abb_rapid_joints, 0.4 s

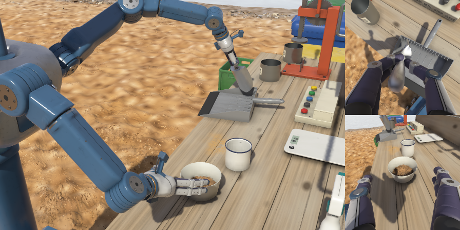R joints 119 -3 73 79 -67 -41, 664 6 126, 11 90 -42, 99 -13 0, 126, tips 0 -76 146, 12 74 147, -12 74 147. L joints 145 52 58 -59 -52 105, 572 725 187, 27 39 -88, 56 -81 -19, 1, tips 0 11 144, 12 -5 145, -12 -11 146. Torso joints 723. Camera 1032 -728 768, -41 78 -48, 89 45 -3
T_ROB_R: MoveAbsJ [119.3,-2.6,73.2,79.0,-67.0,-40.7], vmax, fine, tool0;
T_ROB_R: g_MoveTo 126.1;
T_ROB_R: Set_thumb [0.0,-75.7,145.5];
T_ROB_R: Set_index [11.5,74.1,147.0];
T_ROB_R: Set_middle [-11.5,74.5,147.0];
T_ROB_L: MoveAbsJ [145.2,52.3,58.1,-58.8,-52.2,104.7], vmax, fine, tool0;
T_ROB_L: g_MoveTo 1.4;
T_ROB_L: Set_thumb [0.0,10.6,144.4];
T_ROB_L: Set_index [11.5,-4.9,145.4];
T_ROB_L: Set_middle [-11.5,-10.8,145.8];
Set_torso [722.7];

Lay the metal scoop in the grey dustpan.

T_ROB_R: MoveAbsJ [119.1,-2.5,73.1,78.9,-67.1,-40.6], vmax, fine, tool0;
T_ROB_R: Set_thumb [0.0,-75.3,146.0];
T_ROB_R: Set_index [11.5,74.7,147.0];
T_ROB_R: Set_middle [-11.5,74.4,147.1];
T_ROB_L: MoveAbsJ [147.5,56.9,65.8,-69.9,-49.9,113.8], vmax, fine, tool0;
T_ROB_L: g_MoveTo 0.0;
T_ROB_L: Set_thumb [0.0,4.3,141.3];
T_ROB_L: Set_index [11.5,-6.1,146.1];
T_ROB_L: Set_middle [-11.5,3.7,138.8];
